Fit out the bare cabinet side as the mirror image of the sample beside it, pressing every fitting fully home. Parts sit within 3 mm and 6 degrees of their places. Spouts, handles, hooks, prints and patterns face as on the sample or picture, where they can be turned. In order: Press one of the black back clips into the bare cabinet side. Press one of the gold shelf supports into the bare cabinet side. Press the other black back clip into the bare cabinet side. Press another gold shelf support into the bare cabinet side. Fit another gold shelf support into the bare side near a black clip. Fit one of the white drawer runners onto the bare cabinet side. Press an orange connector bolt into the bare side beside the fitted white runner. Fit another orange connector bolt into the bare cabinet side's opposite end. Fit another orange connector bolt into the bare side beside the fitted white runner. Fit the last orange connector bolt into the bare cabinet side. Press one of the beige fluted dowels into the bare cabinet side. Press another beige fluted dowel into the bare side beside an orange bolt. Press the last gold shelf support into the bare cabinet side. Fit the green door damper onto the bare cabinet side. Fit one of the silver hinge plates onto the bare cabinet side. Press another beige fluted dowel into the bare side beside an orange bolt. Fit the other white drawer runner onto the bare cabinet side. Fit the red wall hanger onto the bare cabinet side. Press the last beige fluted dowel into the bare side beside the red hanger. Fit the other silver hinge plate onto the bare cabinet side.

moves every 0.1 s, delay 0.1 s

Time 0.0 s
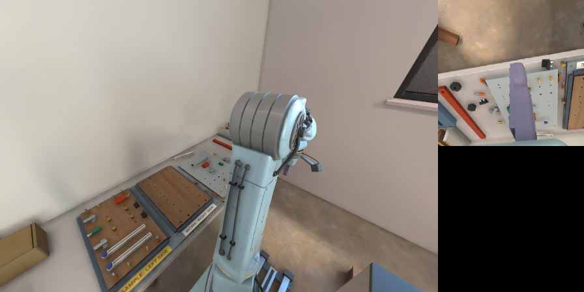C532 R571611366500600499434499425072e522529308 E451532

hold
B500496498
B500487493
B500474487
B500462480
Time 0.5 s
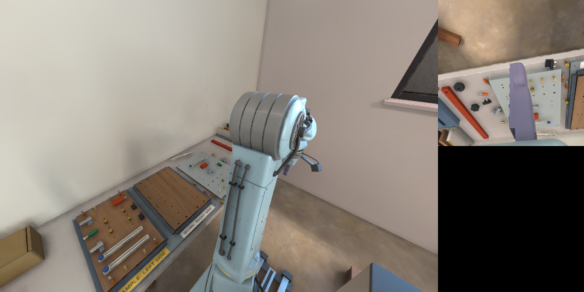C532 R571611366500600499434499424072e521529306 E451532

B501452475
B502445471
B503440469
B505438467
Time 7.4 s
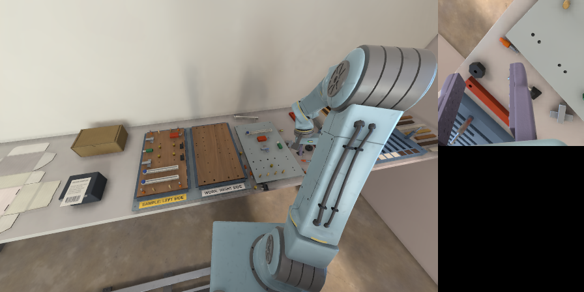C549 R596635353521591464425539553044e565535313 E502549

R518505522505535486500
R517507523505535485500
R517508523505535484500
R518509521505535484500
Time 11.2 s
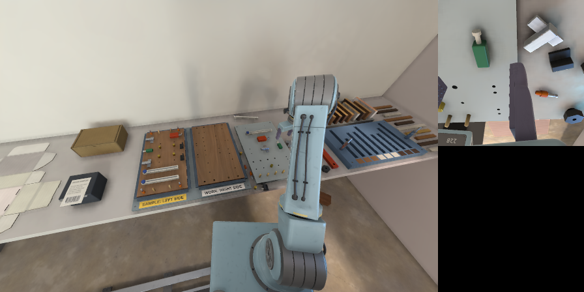C549 R599651395503600494593500537051e562557338 E502549

R536499494478497490500
R544509492474496489500
R540520493474496489500
R530526494478497491500
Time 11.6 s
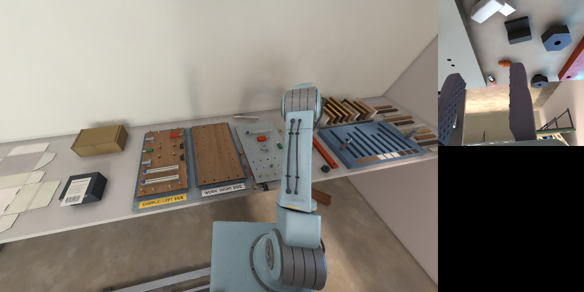C549 R615654392518590461591500542044e565575349 E502549

R517524496485498493500
R509518498492499496500
R503509499496500498500
hold
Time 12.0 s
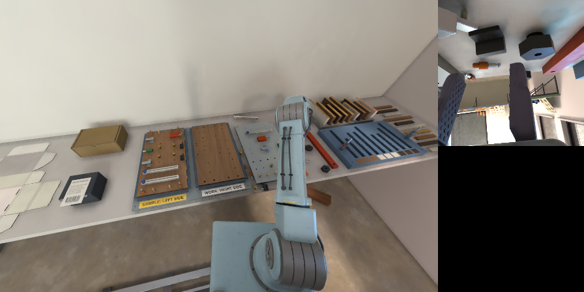C549 R620662391525581447590501543044e567588354 E502549

hold
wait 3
R499500500
hold
hold
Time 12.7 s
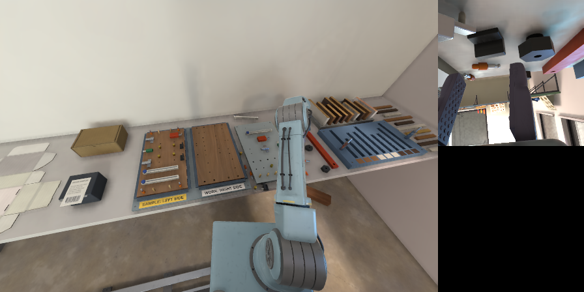C549 R620662391525581447590500543044e566588354 E502549

hold
R500506496500499500492
R500512492
R501515492
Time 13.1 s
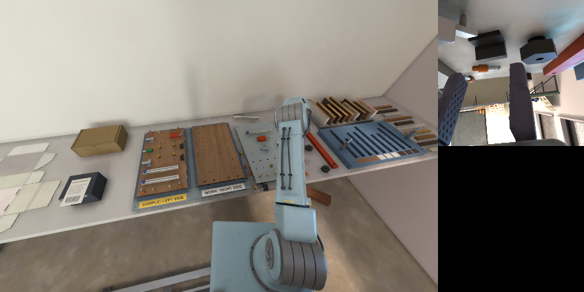C549 R620665389525581448590500544036e566588354 E502549

R501515494
R500513496
R499509497
R499505498
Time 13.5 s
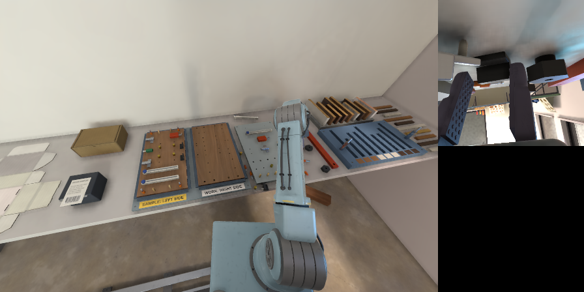C549 R620670387525581448590500544036e566589355 E502549

hold
R500500500
R500500500500500500464
hold
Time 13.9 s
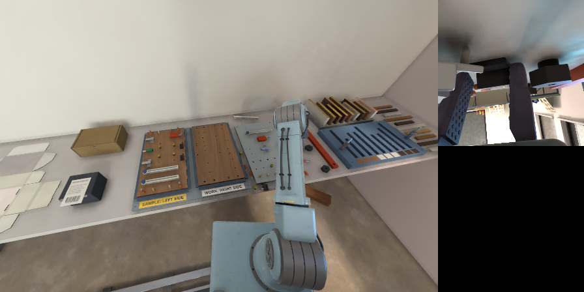C549 R620670387525581448590500544030e565589355 E502549

hold
hold
hold
hold
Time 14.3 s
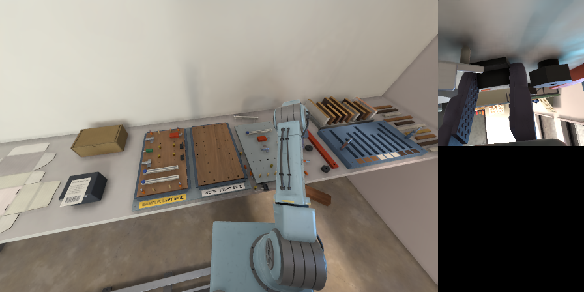C549 R620670387525581448590500544029e565589355 E502549

hold
hold
R499494500
R496487500500500502500
R484482498500497509500
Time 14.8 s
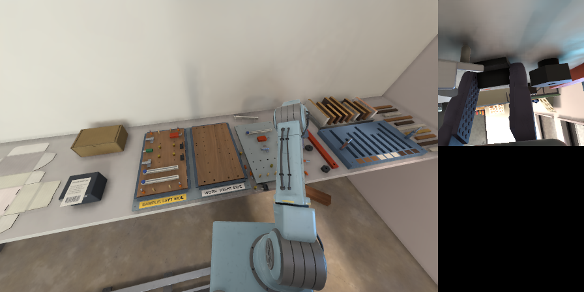C549 R619668387525581448590501544029e565587354 E502549

R470480497500494516500
R454482495500491520500
R442486494500490522500
R435489494501490523500e492470486
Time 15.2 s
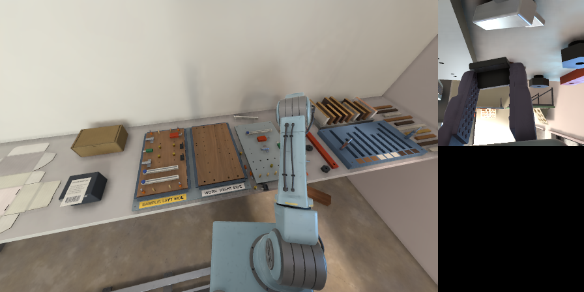C549 R604661386510586450582522553029e562574349 E502549

R434492494502490524500
R436494494503490523500
R435495494505490523500
R434496494506489523500
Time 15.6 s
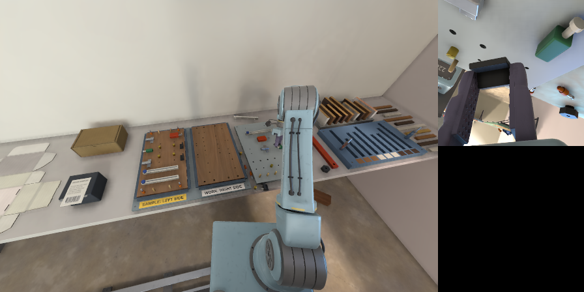C549 R576657383488587453561544566029e559564343 E502549

R435497494507489522500
R435498495508490522500
R434498494509490522500
R436499494510491521500
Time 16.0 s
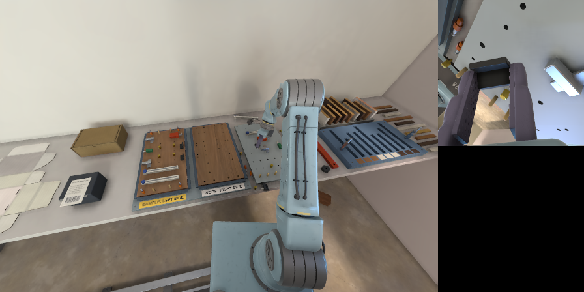C549 R548656380466585459534552579029e556558339 E502549

R435499495511491521500e501495495
R435499495513491521500
R436500495514492520500
R435501495514492519500
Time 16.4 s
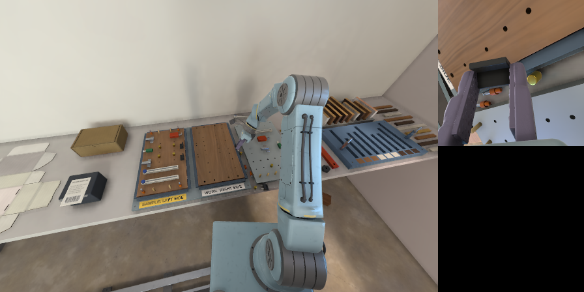C549 R520655377446577467507543590029e555556338 E502549

R436502495515493519500
R436502495516493518500
R437503495516494517500
R442505496516495516500e505519514
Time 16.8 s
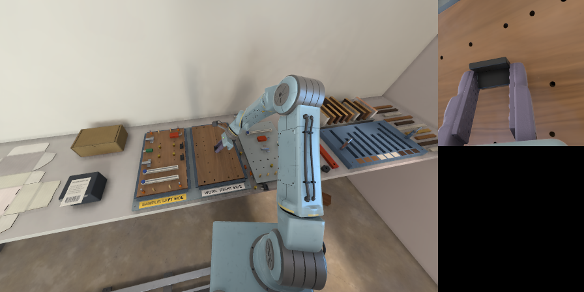C549 R492655375429567476487521597029e554560341 E502549

R451506496515496515500
R471505498510498509500
R487505500
R496503500
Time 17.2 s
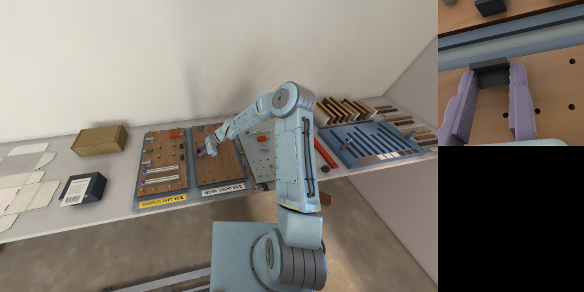C549 R474658373420557484481501598029e556567345 E502549

hold
hold
hold
R501503500
R501505499500499499500
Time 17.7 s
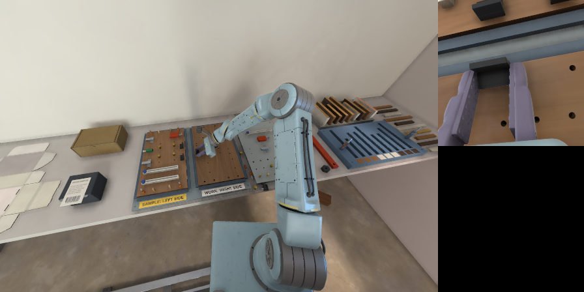C549 R474658373420557484481501598029e555567346 E502549

R501505499
R500503499
R500503500
R500503500
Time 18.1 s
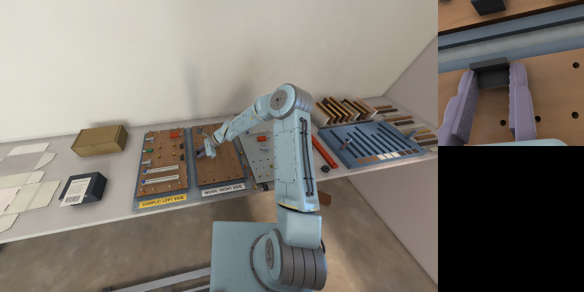C549 R474660373420558483480501598029e555568346 E502549

R500504500
R500504500
R500504500
R500504500
